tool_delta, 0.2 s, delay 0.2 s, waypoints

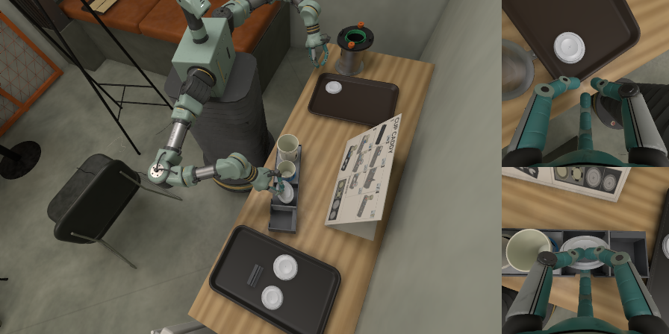R -32 1012 401, 64 76 -10, -49 30 -82, 2, tips 0 -9 144, 7 2 143, -10 5 145. L 192 1020 1068, 16 86 -49, -43 -39 -82, 20, tips 0 18 147, 16 -9 147, -16 -9 146. Base. Camera 1130, -13 89 44, 99 15 0

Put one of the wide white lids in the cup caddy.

R480510527499500501498t500505497i492501496m511493494 L500499500500500500500t500500499i500500500m500500500 B500500500
